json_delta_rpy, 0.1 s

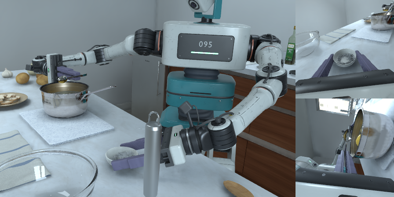R 208 -482 1030, 53 85 0, -1 0 -100, 6. L 592 -209 925, 0 -94 -34, -100 0 -1, 82. Camera 1238 -60 1294, -94 -13 -30, -15 99 4

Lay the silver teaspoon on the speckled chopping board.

{"right": {"grip": 0.00}, "left": {"grip": 0.59}}
